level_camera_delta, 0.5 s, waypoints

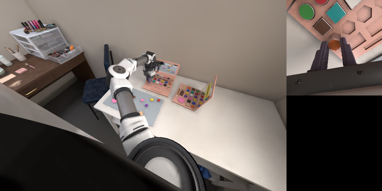R 47 581 634, 0 100 0, 57 0 -82, 24. Base. Camera 622, 0 78 62, 100 0 0

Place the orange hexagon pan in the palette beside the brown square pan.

R502515500500501500515 B500500500
